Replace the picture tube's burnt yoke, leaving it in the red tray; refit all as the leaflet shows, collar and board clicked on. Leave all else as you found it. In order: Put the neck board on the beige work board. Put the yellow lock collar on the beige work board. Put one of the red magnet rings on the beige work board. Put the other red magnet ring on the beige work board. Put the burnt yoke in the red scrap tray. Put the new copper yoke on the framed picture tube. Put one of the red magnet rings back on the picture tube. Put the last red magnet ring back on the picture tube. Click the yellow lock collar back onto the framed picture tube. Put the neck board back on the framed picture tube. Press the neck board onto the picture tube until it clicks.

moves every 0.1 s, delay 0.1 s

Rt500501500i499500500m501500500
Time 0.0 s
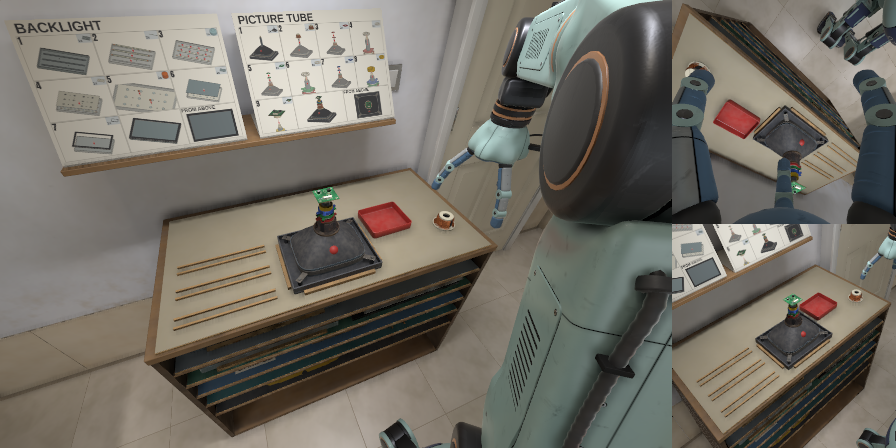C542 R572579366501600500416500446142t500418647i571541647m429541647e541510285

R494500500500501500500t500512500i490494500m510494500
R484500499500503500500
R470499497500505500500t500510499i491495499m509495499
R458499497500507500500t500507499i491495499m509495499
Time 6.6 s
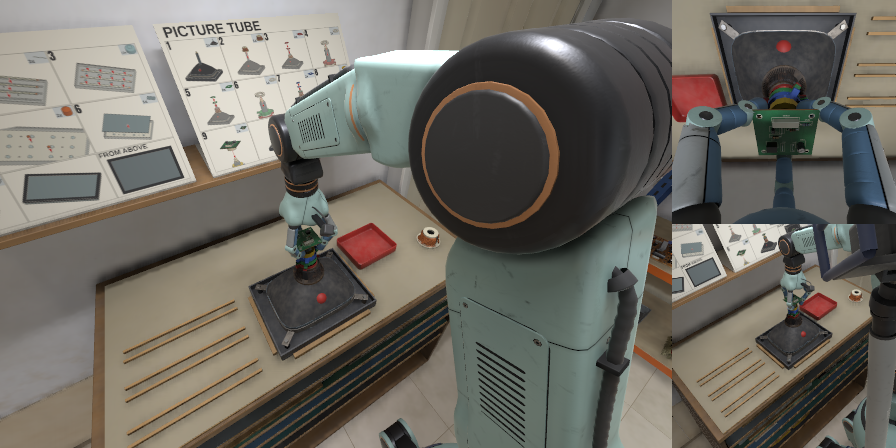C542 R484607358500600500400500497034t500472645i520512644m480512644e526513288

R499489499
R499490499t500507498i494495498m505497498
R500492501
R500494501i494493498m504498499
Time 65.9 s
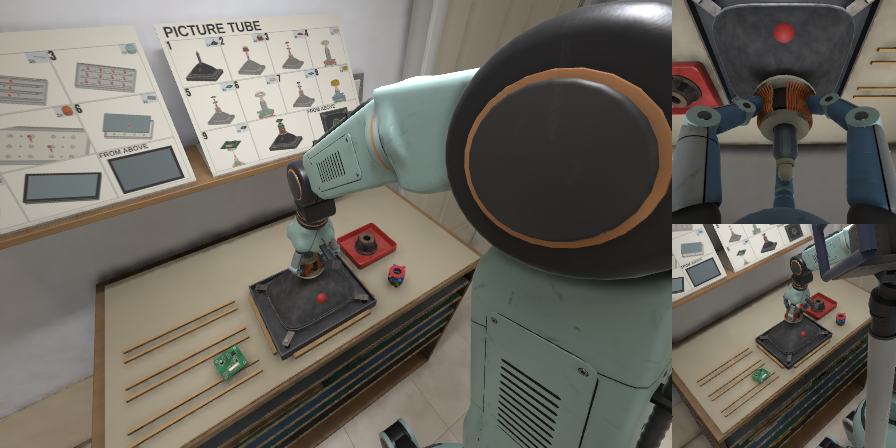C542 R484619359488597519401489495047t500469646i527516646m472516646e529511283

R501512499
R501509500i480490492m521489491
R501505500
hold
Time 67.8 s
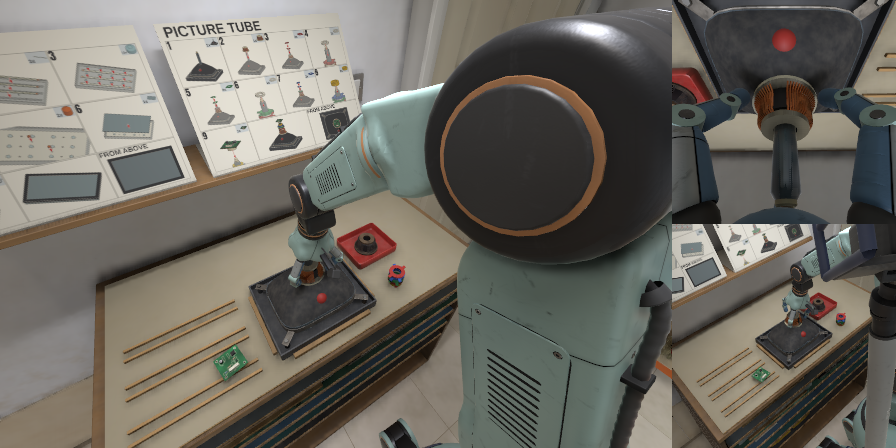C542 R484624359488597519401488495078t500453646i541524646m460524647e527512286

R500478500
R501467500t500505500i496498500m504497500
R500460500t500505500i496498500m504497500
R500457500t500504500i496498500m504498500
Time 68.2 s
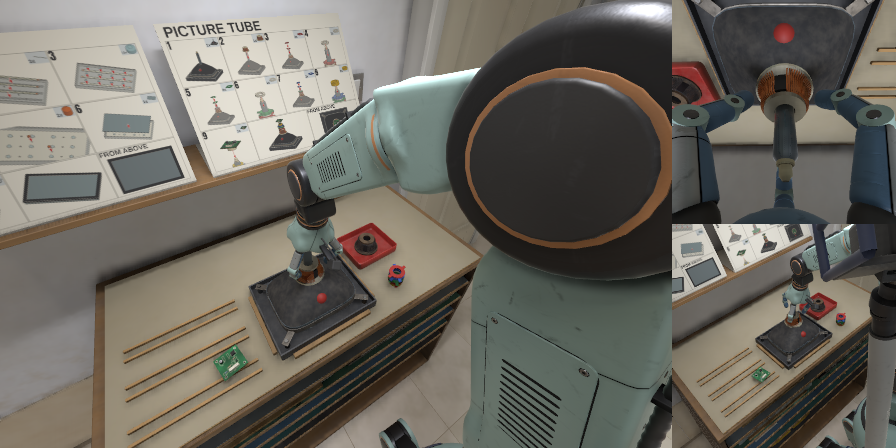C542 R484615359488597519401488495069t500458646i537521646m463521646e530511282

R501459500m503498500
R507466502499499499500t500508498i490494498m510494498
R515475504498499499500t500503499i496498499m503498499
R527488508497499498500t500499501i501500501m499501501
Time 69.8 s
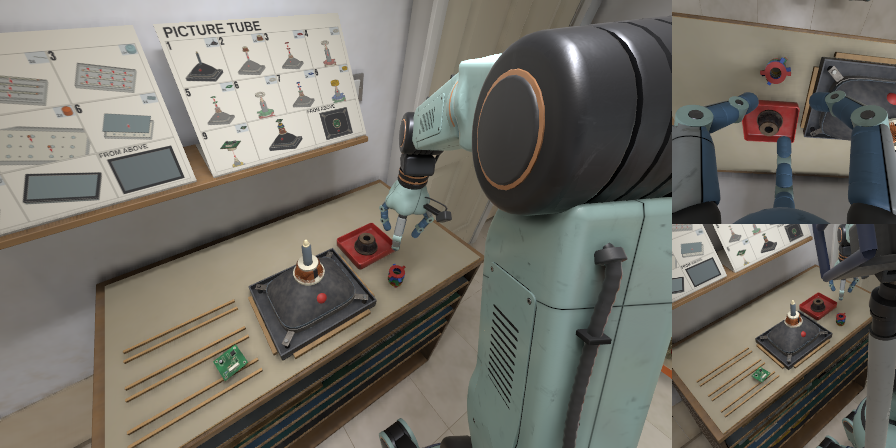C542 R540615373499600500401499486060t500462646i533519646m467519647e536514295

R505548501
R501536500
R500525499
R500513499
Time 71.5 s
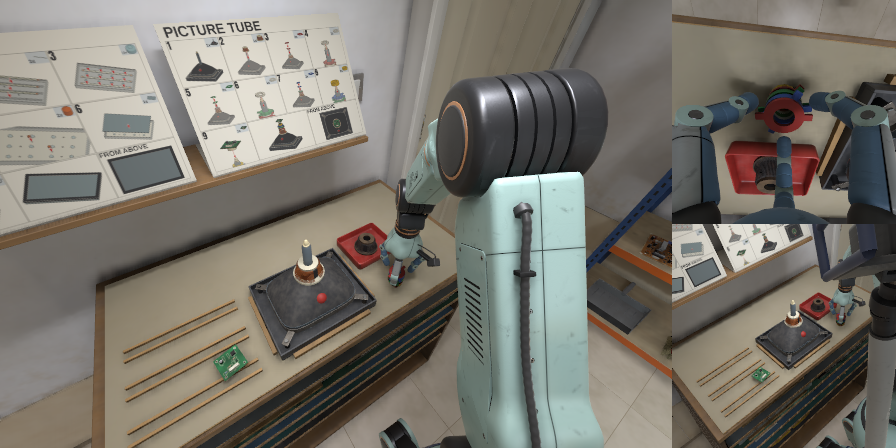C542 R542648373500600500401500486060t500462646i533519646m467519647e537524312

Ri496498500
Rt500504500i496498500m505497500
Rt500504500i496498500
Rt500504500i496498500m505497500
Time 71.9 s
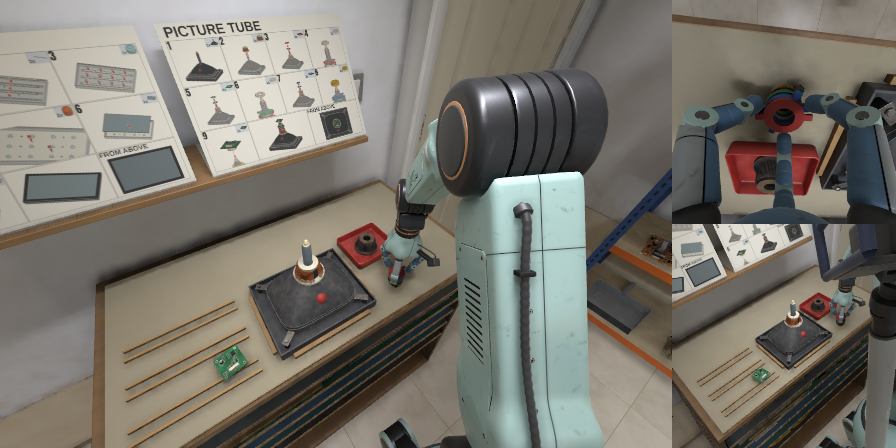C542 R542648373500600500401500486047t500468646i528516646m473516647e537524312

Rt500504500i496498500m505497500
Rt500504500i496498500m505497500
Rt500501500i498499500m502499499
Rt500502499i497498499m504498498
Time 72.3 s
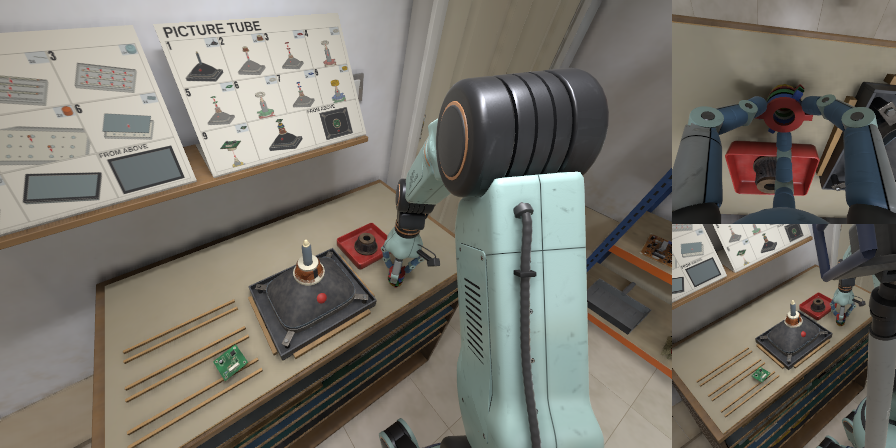C542 R542647373500600500401500486041t500471647i525515647m477514647e537524312

hold
Rm503498499
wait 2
R500491500
R500480500
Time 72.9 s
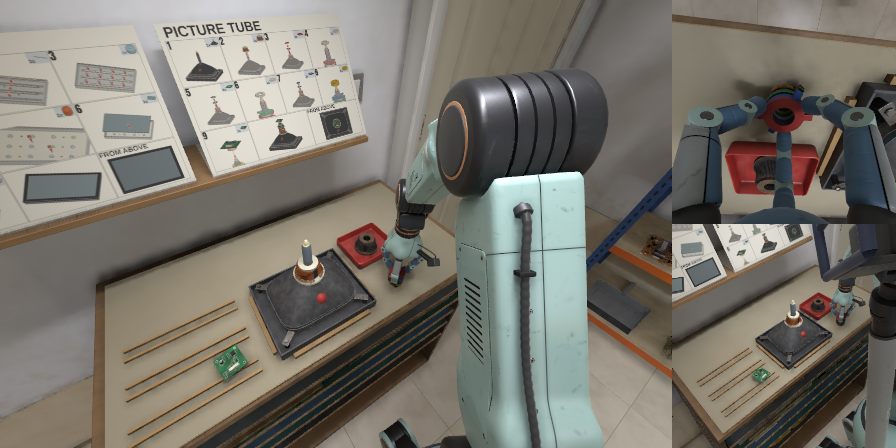C542 R542648373500600500401500486041t500471646i525514647m477513647e537524312

R500467500
R500457500
R499452500
R497450499
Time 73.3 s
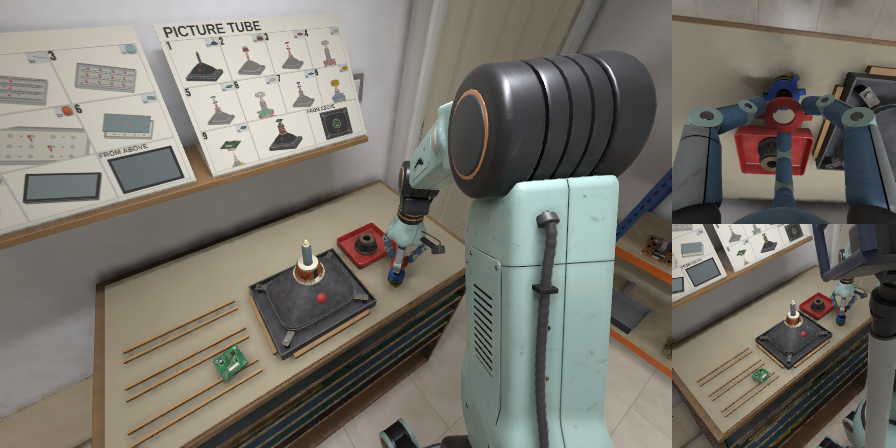C542 R542634373500600500401500486041t500471646i525514647m477513647e537519304

R492450498
R486452497
R479455495
R472459494
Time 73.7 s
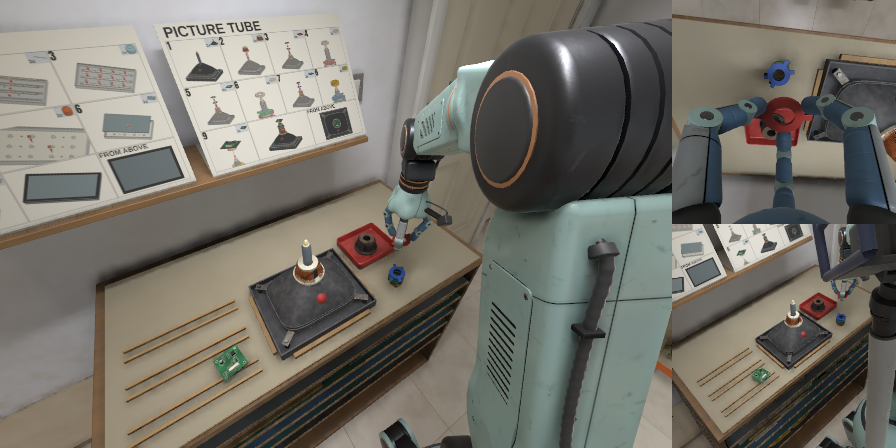C542 R539612372500600500401500486041t500471646i525514647m477513647e536514293

R465466492
R459473490
R455481489
R453488488
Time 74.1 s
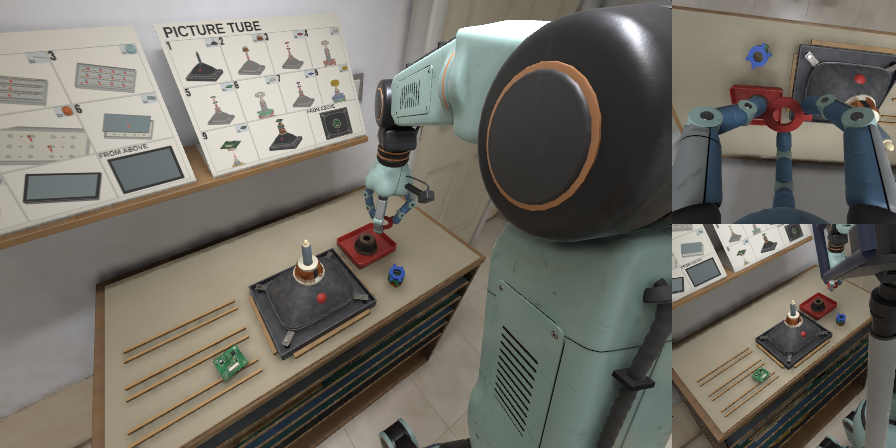C542 R524597369501600500401501487041t500471646i525514647m477513647e534511286

R451494488
R451498488
R451500488
R452501488500499501500
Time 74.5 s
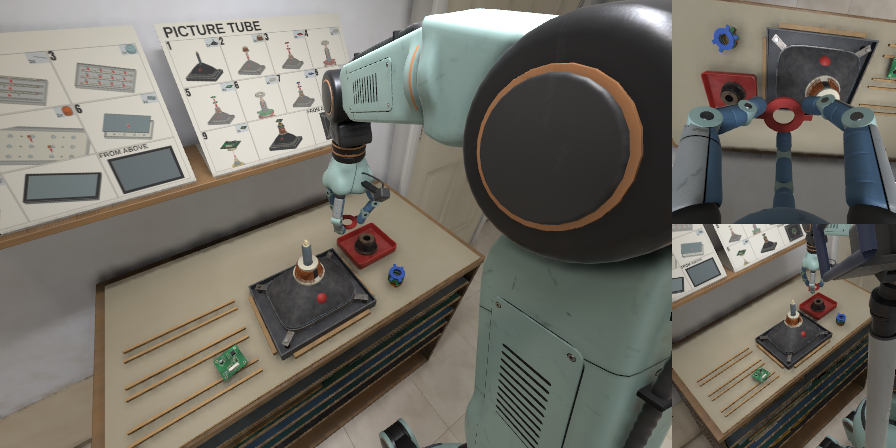C542 R503593364501600500401501487041t500471646i525514647m477513647e531511284

R460504490
R470508493
R483512496
R492514498
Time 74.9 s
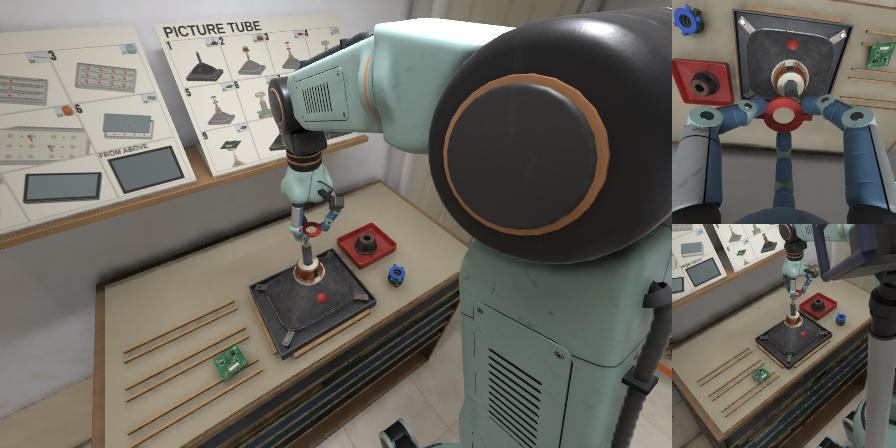C542 R485595360501600501401501486041t500471646i525514647m477513647e527512286

R498509499
R500503500
hold
hold
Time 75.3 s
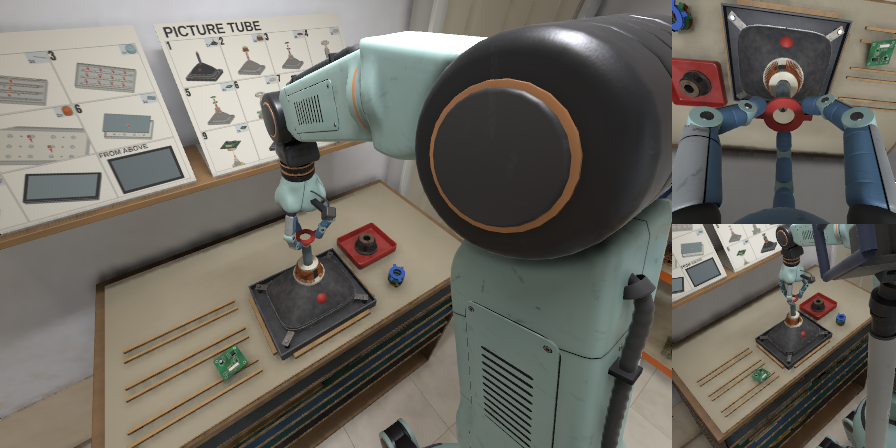C542 R483599359500600500401500486041t500471646i525514647m477513647e526513287

R500506500
R500512500
R500515501
R500515501
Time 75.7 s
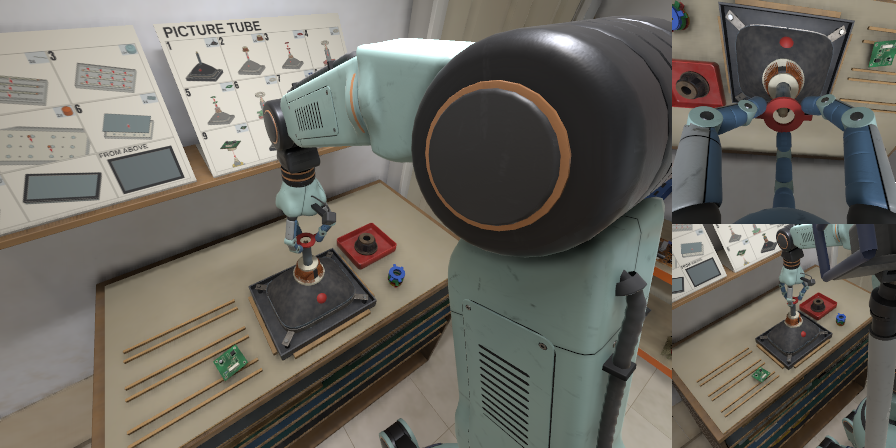C542 R483602359500600500401500486041t500471646i525514647m477513647e526513288

R500516500
R500518499
R500521500
R500524500
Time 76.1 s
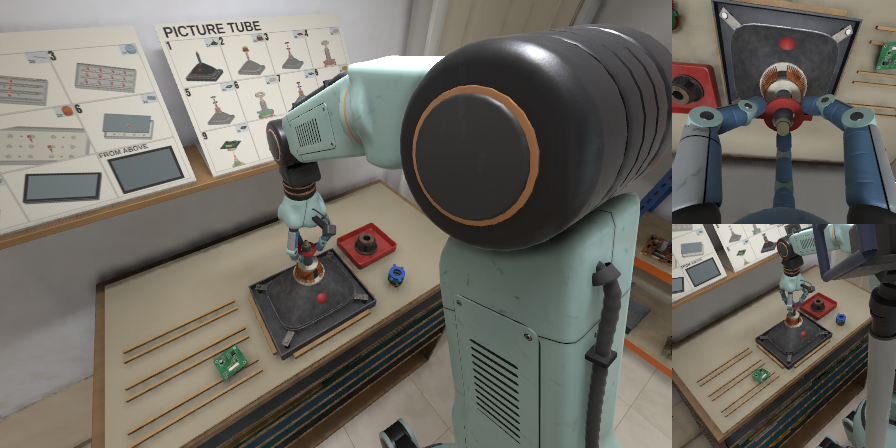C542 R483610359500600500401500486041t500471646i525514647m477513647e525514290

R500522500
R500517500
R500510500
hold
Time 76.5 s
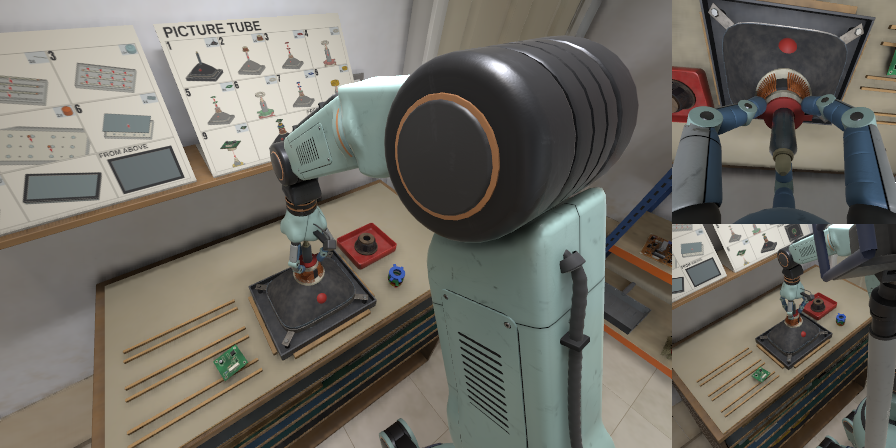C542 R483619359500600500401500486041t500471646i525514647m477513647e523516293

Ri497497498
hold
Rt500501500i498498499m502499499
Ri499500500m501500500
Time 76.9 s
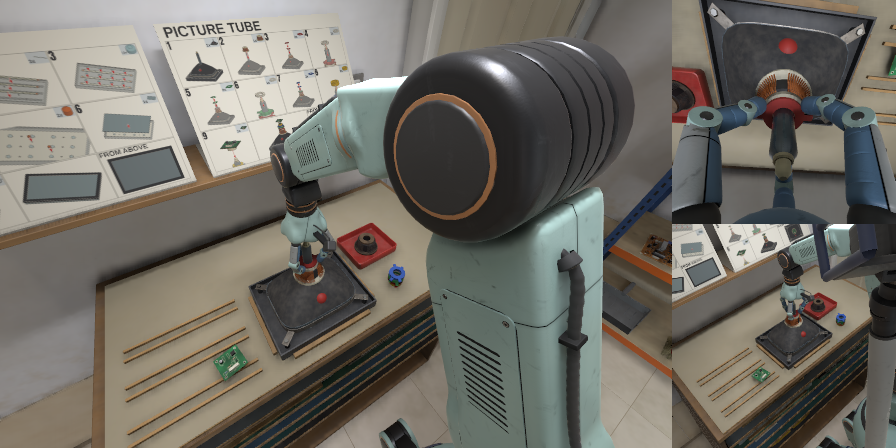C542 R483619359500600500401500486041t500471646i525514646m477513647e523516293

Rt500499500i501501501m499501500
Rt500497500i503502501m497502500
Rt500495500i505503500m495503500
Rt500493500i505503500m493504500
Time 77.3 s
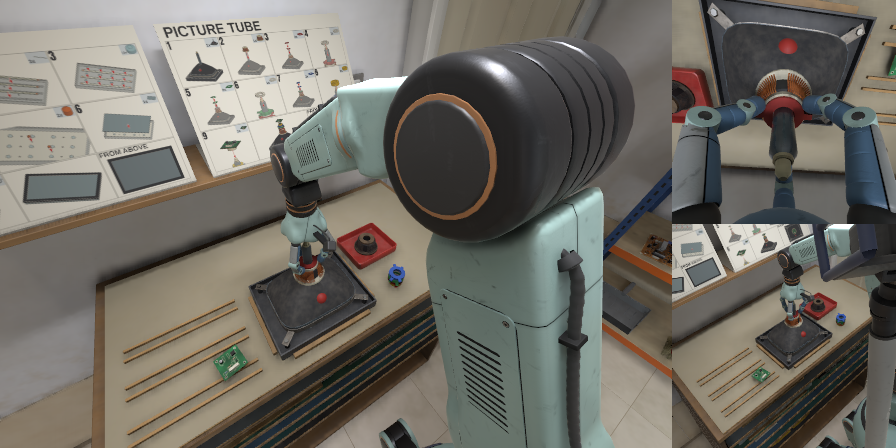C542 R483619359500600500401500486045t500469646i527515647m475515647e523516293

Rt500496500
hold
hold
hold
R500490500t500490500i509505500m492505500
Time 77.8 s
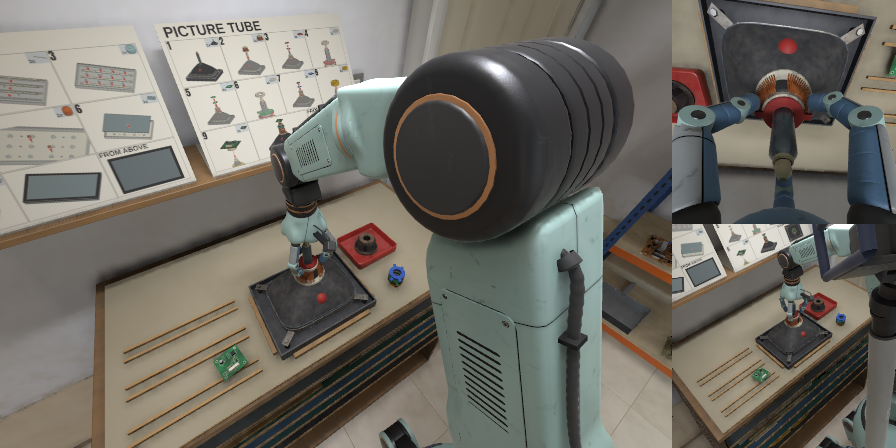C542 R483619359500600500401500486056t500464646i531518647m469518647e523516293

R500479500
R500468500
R500461500
R502461500
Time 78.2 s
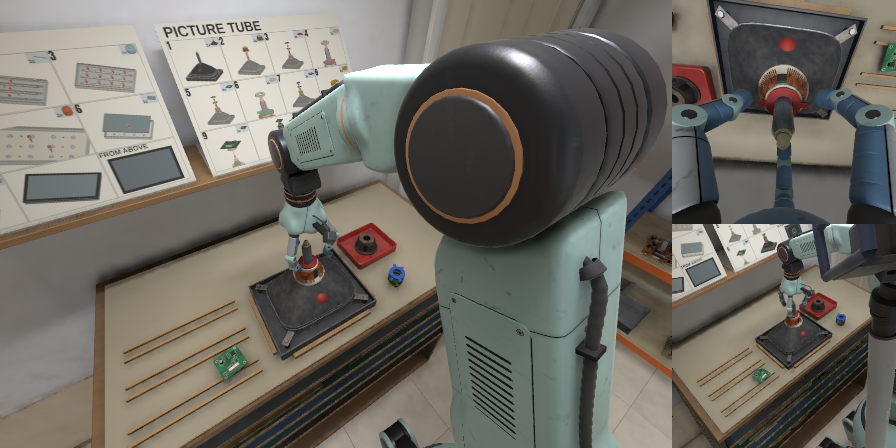C542 R483610359500600500401500486074t500455646i539522647m462522647e525514290

R505465501
R514477504499501500500m499500500
R526487507499502500500
R539495510500503500500
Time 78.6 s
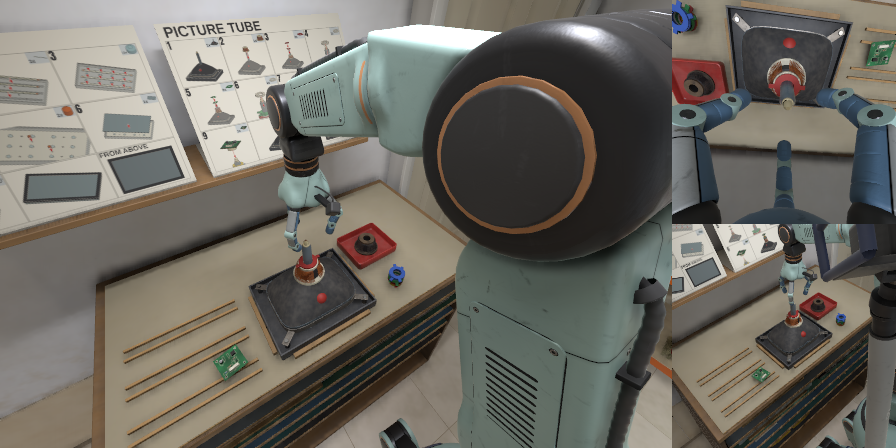C542 R486596360500600500401500486076t500454646i540523647m461523647e528512286

R547499511500504500500
R551501512500504499500
R551502513500504499500
R551507513500504499500
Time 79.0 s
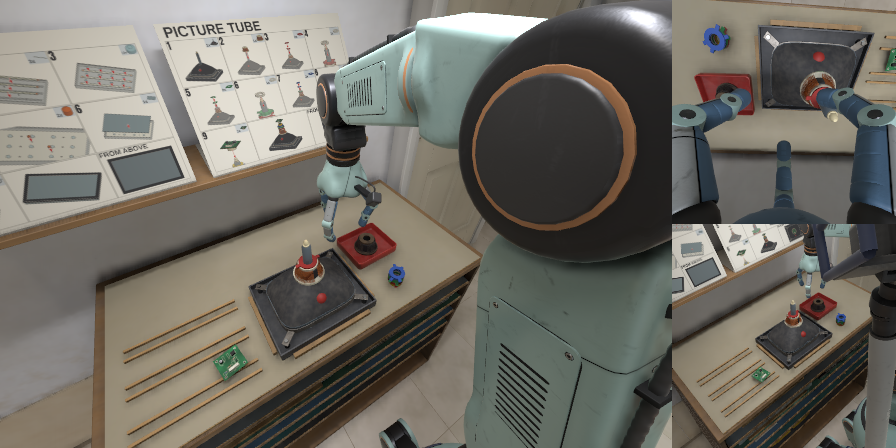C542 R505595364499600500400499491076t500454646i540523647m460523647e532511284

R549512512500504499500
R547519511500505499500
R543527510501505499500
R536535509501503499500
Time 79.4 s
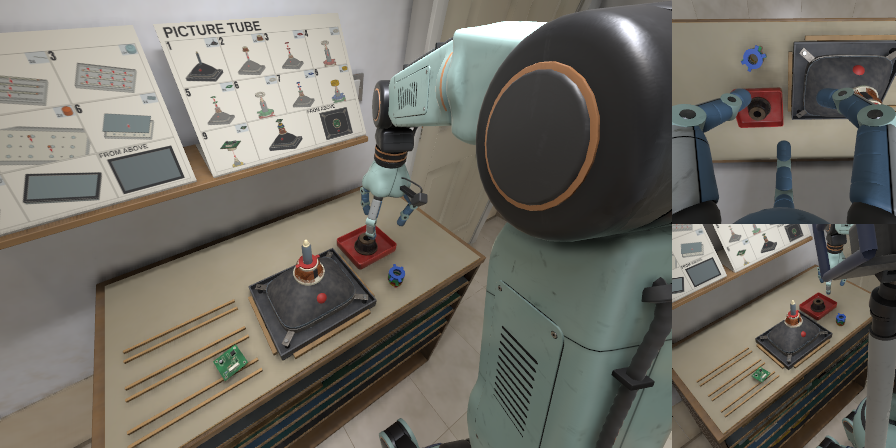C542 R527600369499600499400499498076t500454646i540523647m460523647e535511287

R529543507
R520547505
R514549504
R508549502
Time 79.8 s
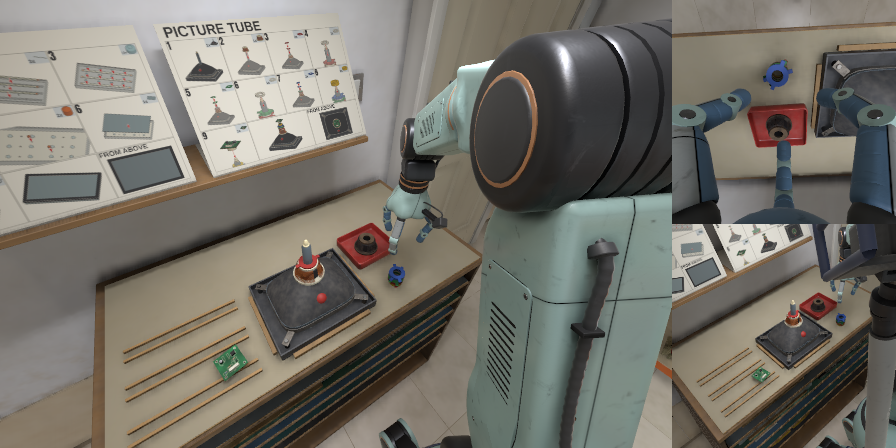C542 R540618372500600500400500501076t500454646i540523647m460523647e537515296

R503546500
R500536500
R500524500
R500511500
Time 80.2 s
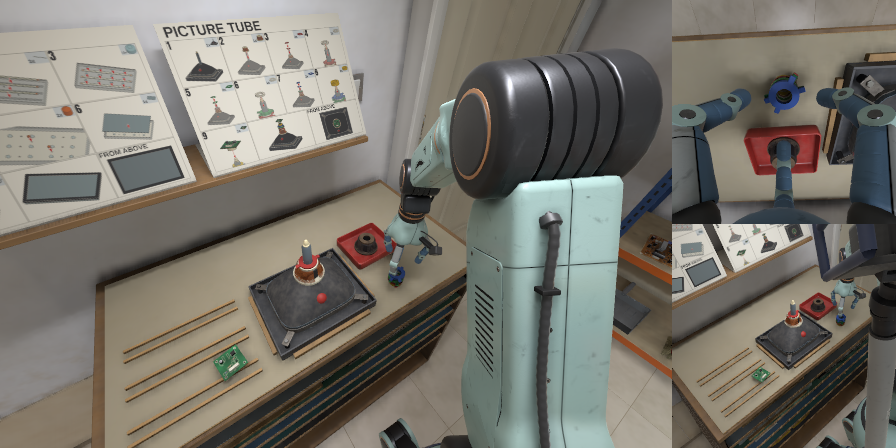C542 R543637373500600500400500501076t500454646i540523647m460523647e537520306

R500503500
hold
hold
R499509500
R499518500
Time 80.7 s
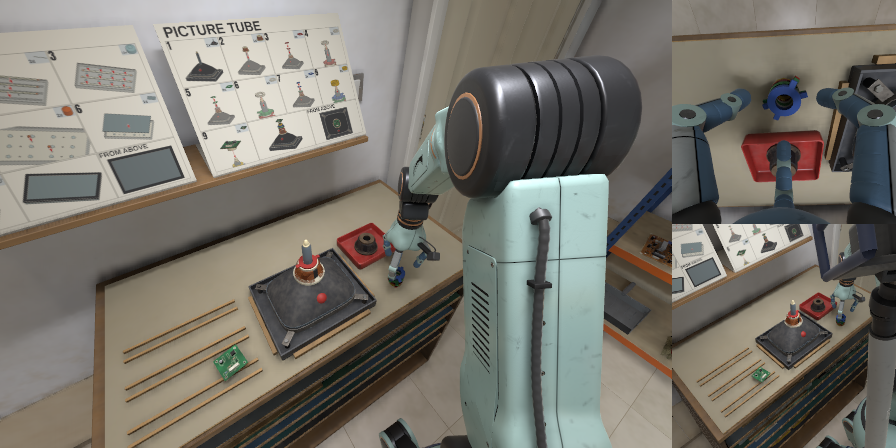C542 R543640373500600500400500501076t500454646i540523647m460523647e537521307

R500525500
R500528500
R500525500
R500519500
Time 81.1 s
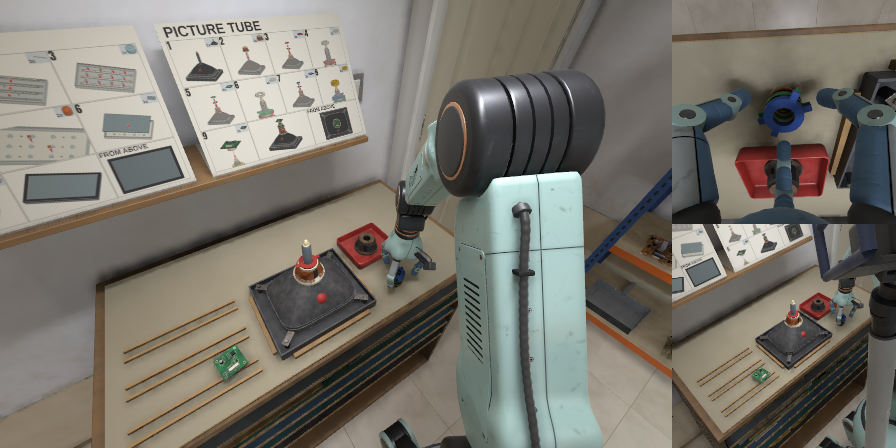C542 R542650373500600500400500501076t500454646i540523647m460523647e537525313

R500511500
hold
hold
hold
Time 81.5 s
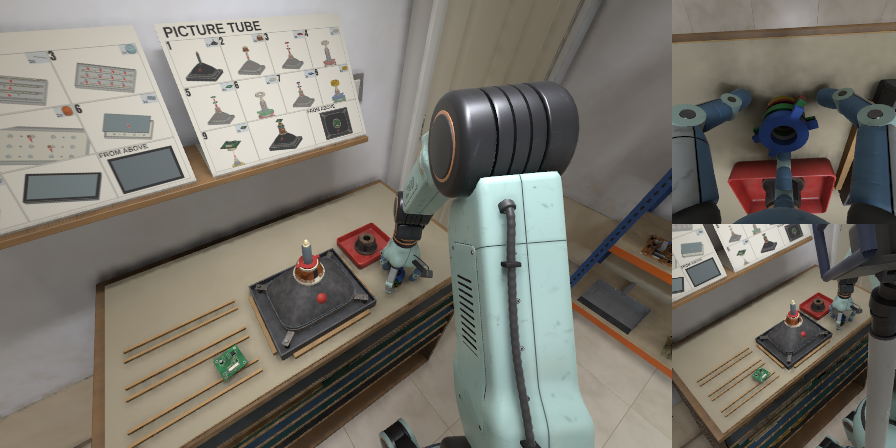C542 R542656373500600500400500501076t500454646i540523647m460523647e537527317

Rt500505500i495498500m505498500
hold
Rt500505500i495498500m505497500
Rt500505500i495497500m504497500
Rt500505500i495497500m505497500
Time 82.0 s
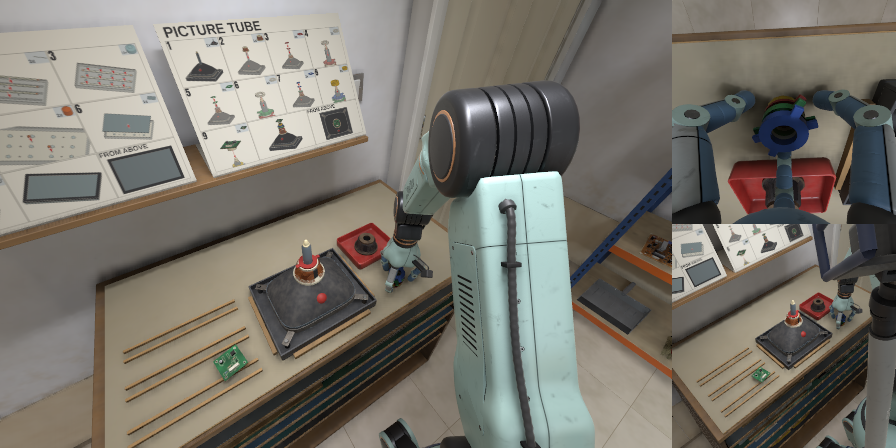C542 R542656373500600500400500501067t500459647i536521647m465521647e537527316

Rt500505500i495497500m505497500
Rt500505500i495497500m505497500
Rt500505500i495497500m505497500
Rt500505500i495497500m505497500
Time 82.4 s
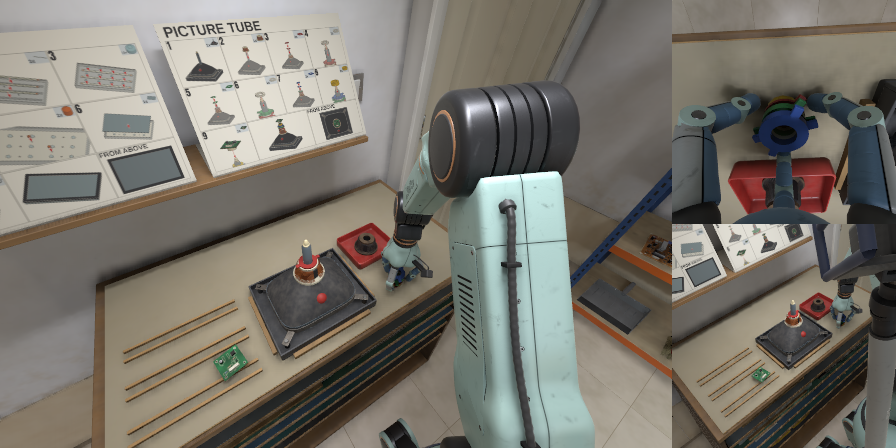C542 R542655373500600500400500501054t500465647i530518647m470517647e537527316

Rt500505500i495497500m505497500
Rt500505500i495497500m505497500
Rt500505500i495497500m505497500
Rt500501500i499499499m502499499
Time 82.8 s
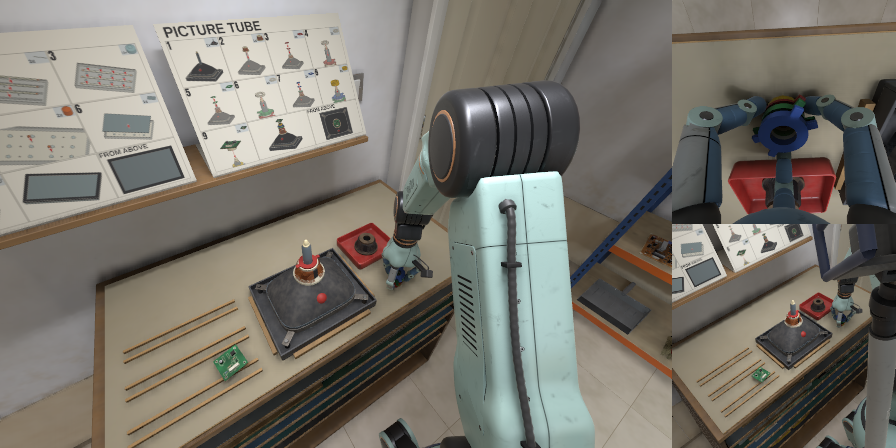C542 R542655373500600500400500501042t500471647i525515647m475514647e537527316

Rt500503499i495497498m505497498
hold
hold
R500493500
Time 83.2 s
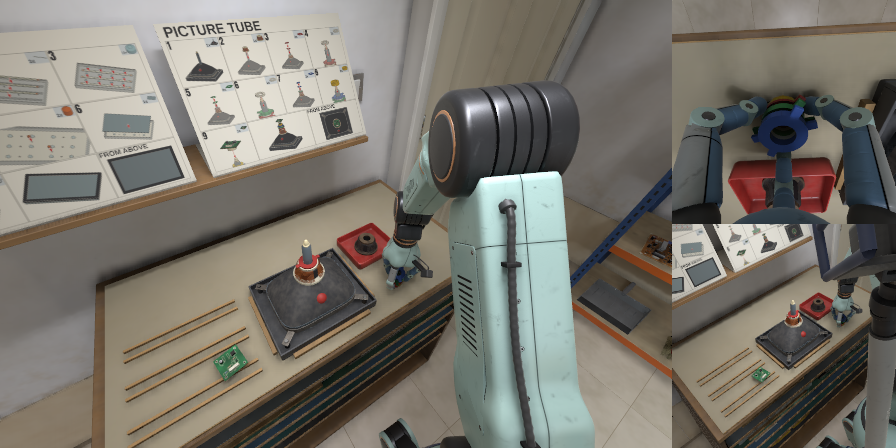C542 R542655373500600500400500501040t500472647i524514647m476514647e537527316

R500485500
R500476500
R500468500
R500458499
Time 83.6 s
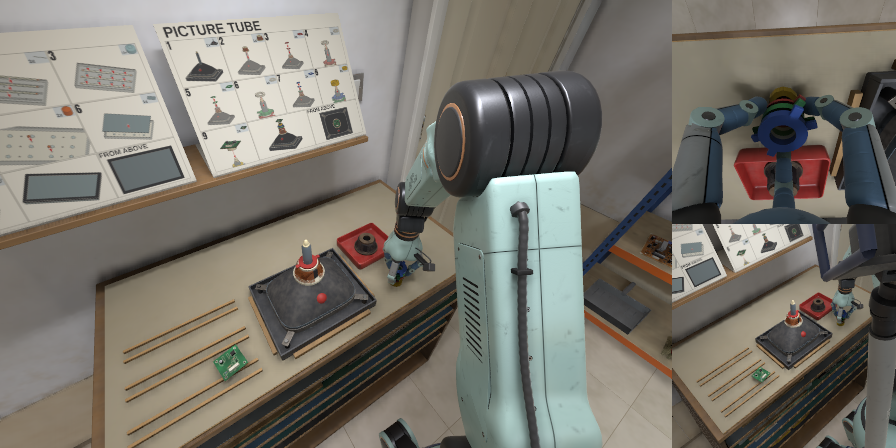C542 R542648373500600500400500501040t500472647i524514647m476514647e537524313

R500451499
R499448500
R496448500
R491449498
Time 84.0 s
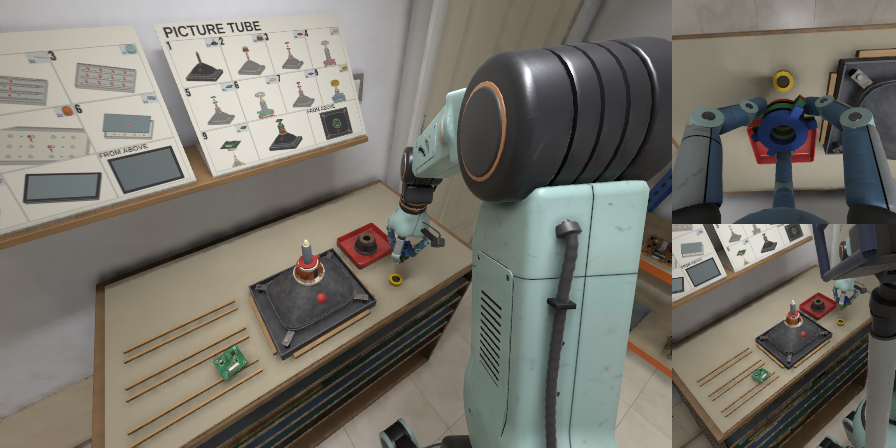C542 R542626373500600501400500501040t500472647i524514647m476513647e537517301

R485451496
R477454495
R470460493
R462467491
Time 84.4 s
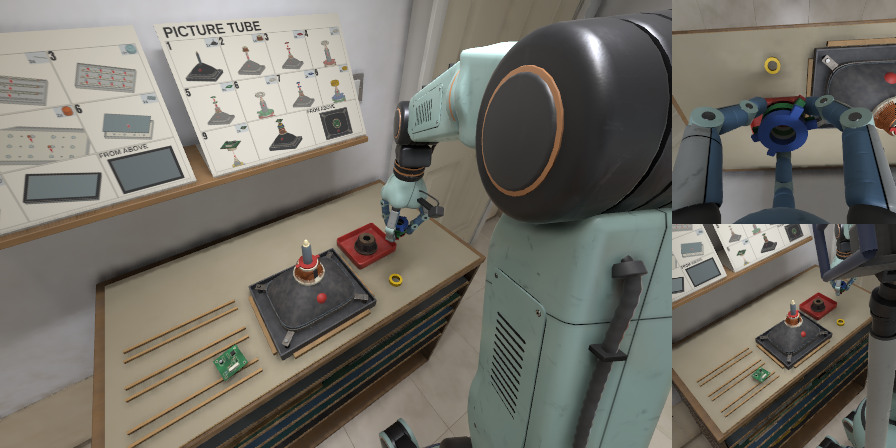C542 R534605371501600501400501501040t500472647i524514647m476513647e536512290

R456475490499500501500
R451483488
R450490488
R449495488
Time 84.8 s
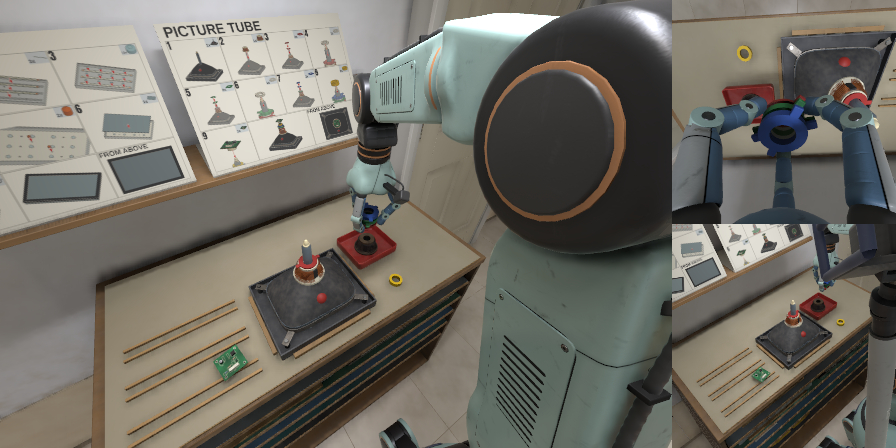C542 R514595366500600500400500501040t500472647i524514647m476513647e533511285

R450498488
R452500488
R458501489
R467505492
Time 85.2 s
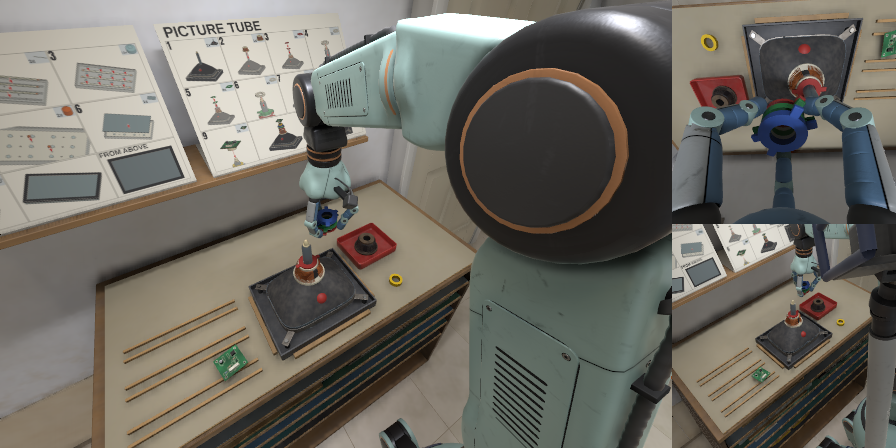C542 R493594361501600500400501501040t500472647i524514647m476513647e530511285

R476509494
R487512497
R495513499
R499508500
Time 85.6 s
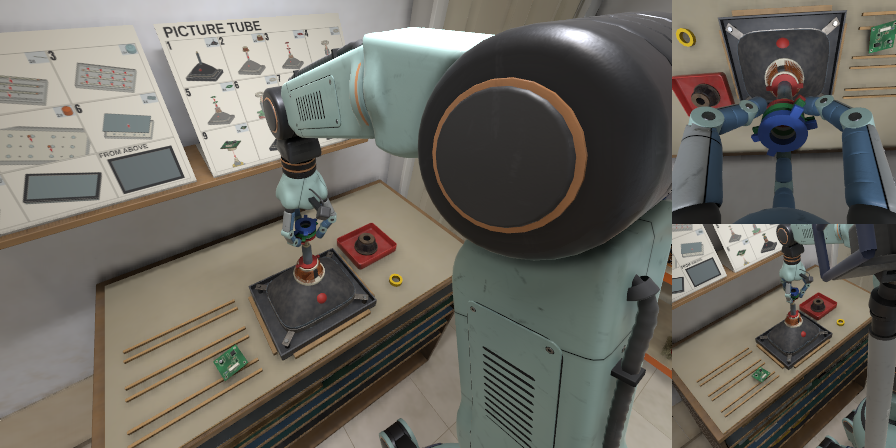C542 R484598359500600500400500501040t500472647i524514647m476513647e527513287

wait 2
R500500500
hold
R500503500
R500508500
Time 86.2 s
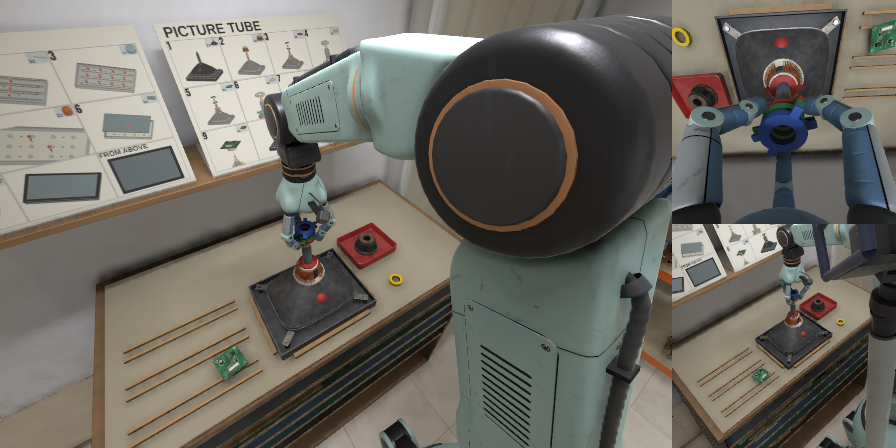C542 R483599359500600500400500501040t500472647i524514647m476513647e526513288

R500512500
R499513500
R500512500
R500510500
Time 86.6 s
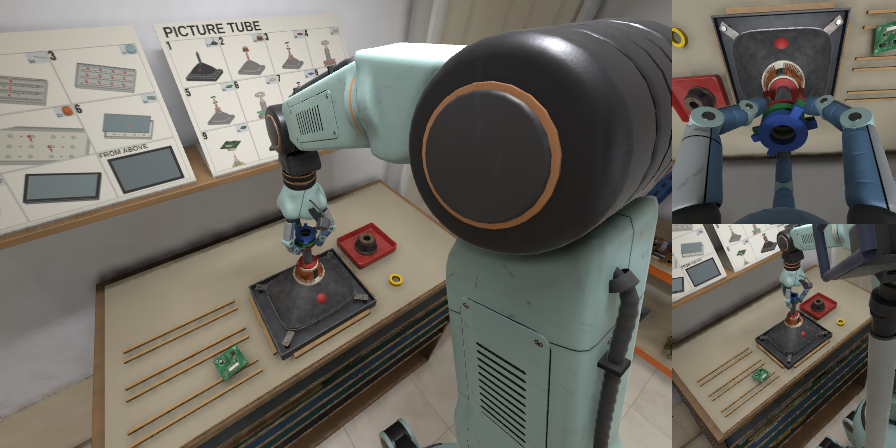C542 R483604359500600500400500501040t500472647i524514647m476513647e526514289

R500508500
R500508500
R500510500
R500511500
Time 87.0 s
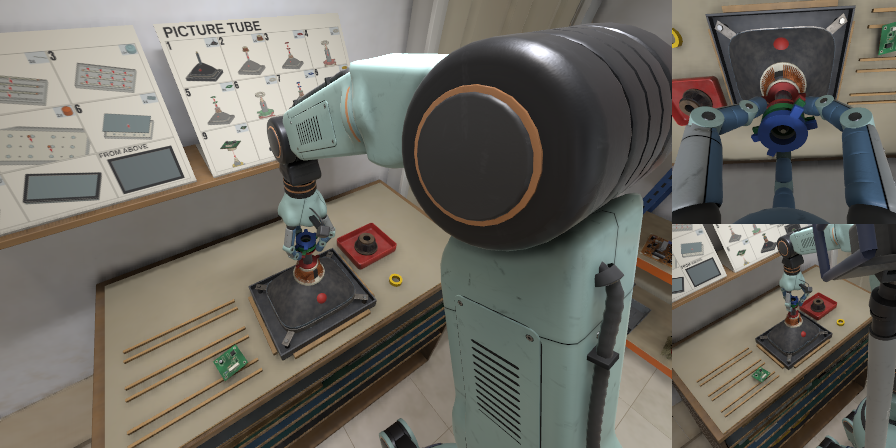C542 R483608359500600500400500501040t500472647i524514647m476513647e525514290

R500513500
R500514500
R500515500
R500514500
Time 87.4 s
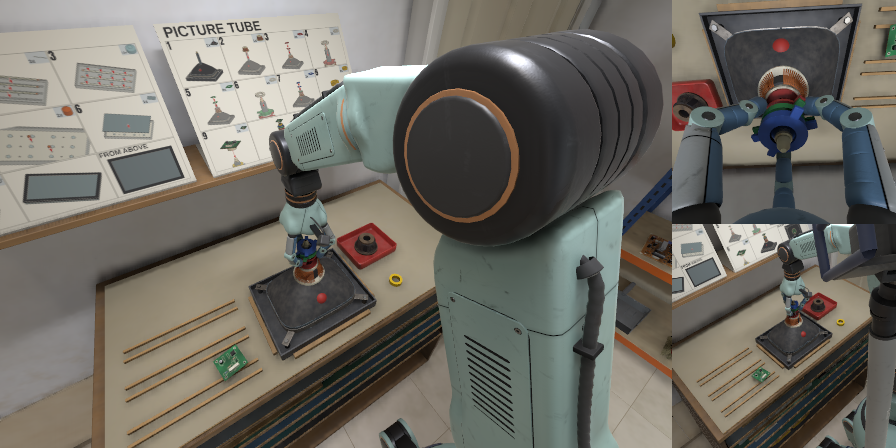C542 R483614359500600500400500501040t500472647i524514647m476513647e524515292

R500510500m505499498
R500505500
hold
hold
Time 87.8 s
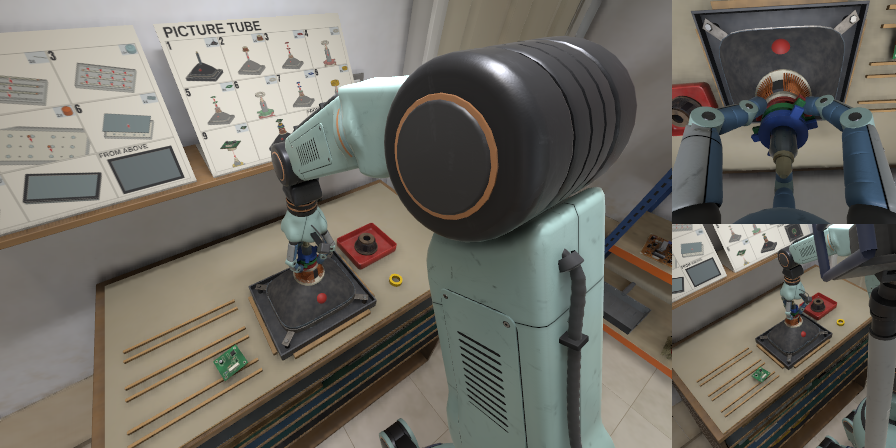C542 R483619359500600500400500501040t500472647i524514647m476514647e523516293

Ri497498499m503498499
Rt500501500i499499500m501499500
Rt500499500i501501500m499501500
Rt500497500i503502500m497502500
Rt500495500i504503500m496503500
Rt500484500i514508500m486508500
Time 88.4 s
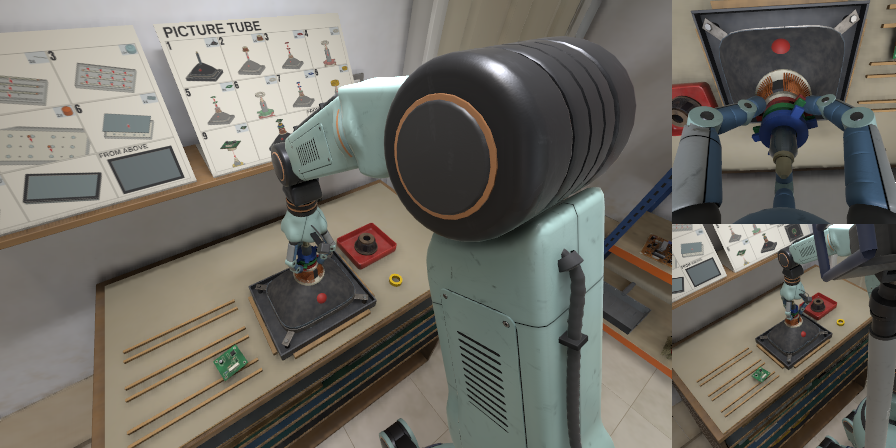C542 R483619359500600500400500501044t500470647i526515647m474515647e523516293

Rt500485500m486508500
hold
Rm495502500
hold
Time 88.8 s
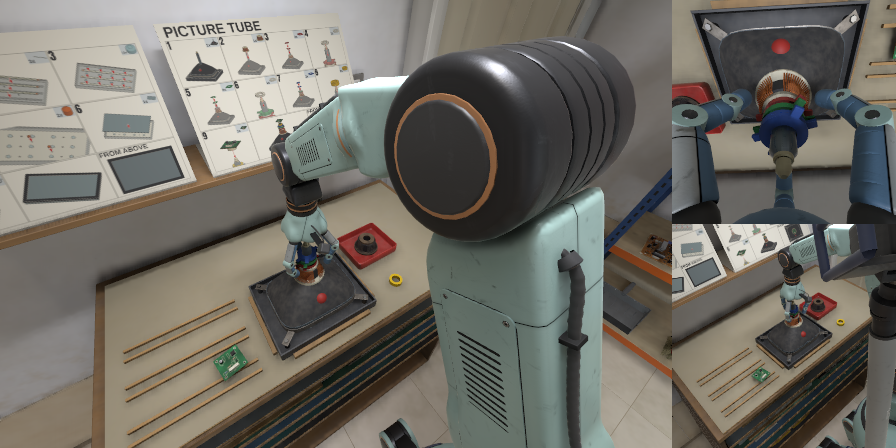C542 R483619359500600500400500501074t500454647i538522647m461523647e523516293

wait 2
R500490500
R500478500
R500467499
R501461500
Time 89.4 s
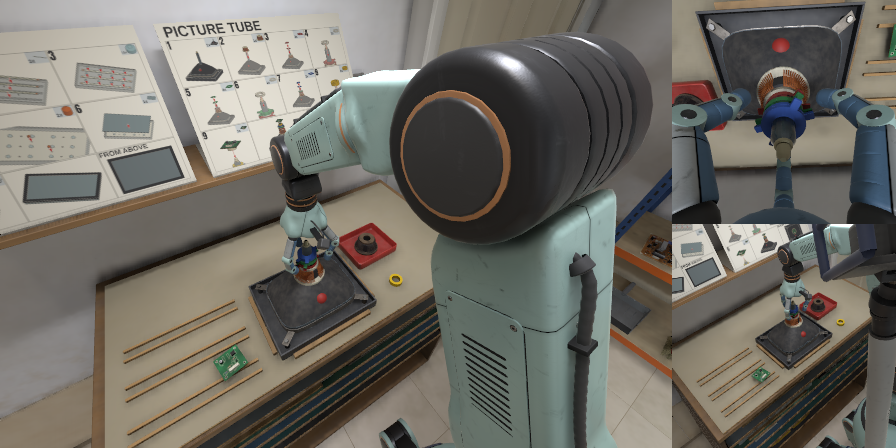C542 R483614359500600500400500501076t500454647i539523647m460523647e524515291

R503461501
R506466502
R517477504500497500500
R530490507500495500500
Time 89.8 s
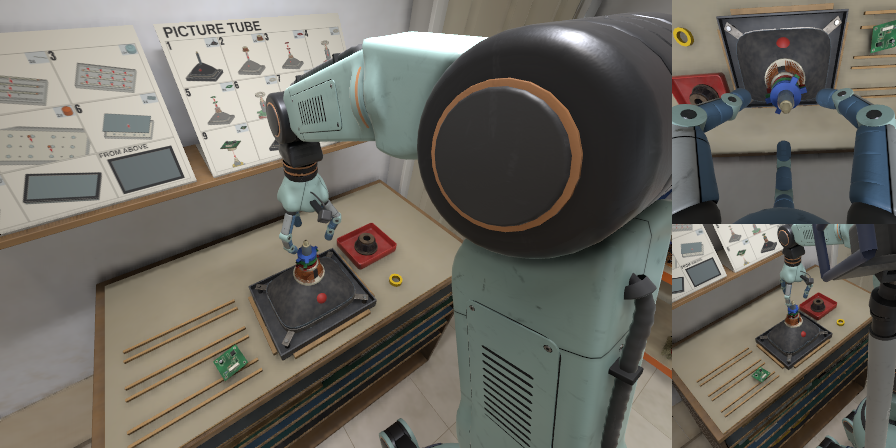C542 R485597359500600500400500501076t500454647i539523647m460523647e527513287

R542497510500493500500
R549500512500492499500
R552501513500492499500
R552503512500492499500
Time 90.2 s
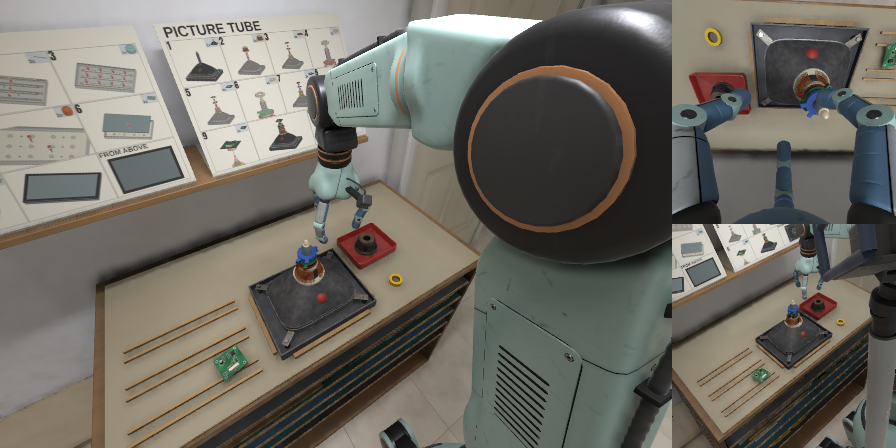C542 R502595363499600500400499491076t500454647i539523647m460523647e531511284

R551509512500492499500
R551515513501491499500
R546524512501491499500
R541532510500492499500
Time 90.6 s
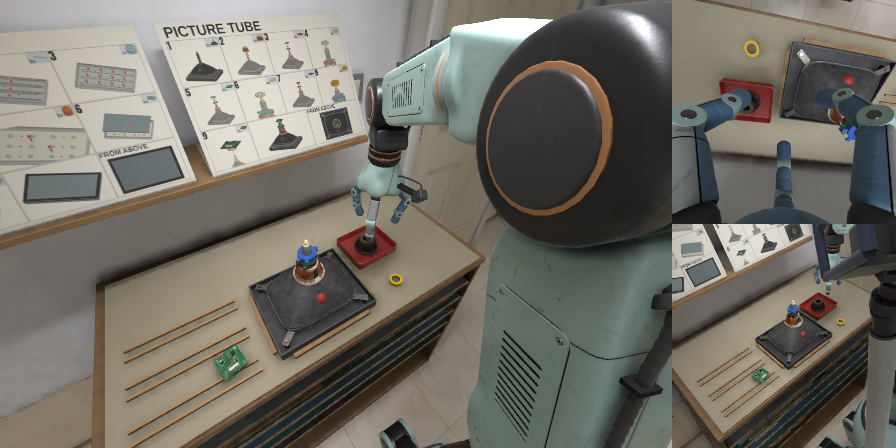C542 R524598369500600500402499478076t500454647i539523647m460523647e534511286

R534540508500495499500
R526546507
R517551504
R510552502
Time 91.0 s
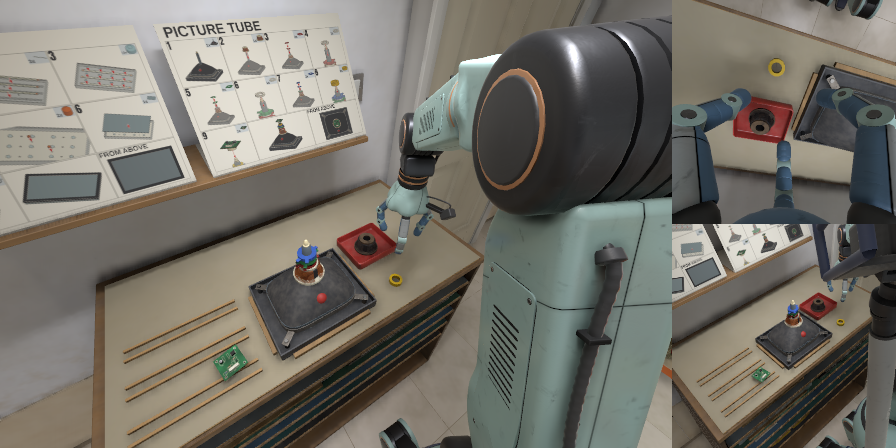C542 R540615372500600500405500470076t500454647i539523647m460523647e536514295

R505551501
R502548500
R500537500
R500526500
